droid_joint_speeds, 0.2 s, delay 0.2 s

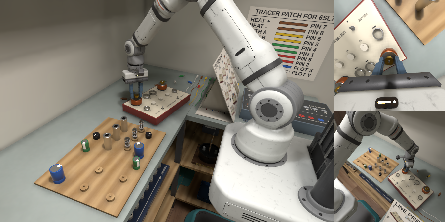R joints 20 43 94 0 44 -159, 606 -195 94, -1 0 -100, 65 76 0, 31. Torso joints 521. Base. Camera 174 556 537, 29 -80 -52, -93 -37 6

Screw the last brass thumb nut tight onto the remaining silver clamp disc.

[0.00, 0.00, 0.00, 0.00, 0.00, 0.00, 0.84, 0.000, 0.000, 0.000, 0.00]
